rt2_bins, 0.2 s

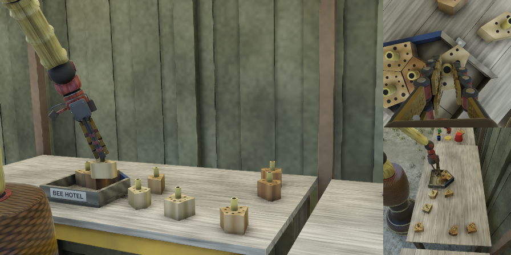R 518 -83 147, 18 -31 -93, -86 -51 0, 16. Camera -735 -701 416, 96 24 -15, 24 -97 -3

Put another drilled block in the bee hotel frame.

0 128 128 126 128 128 128 255
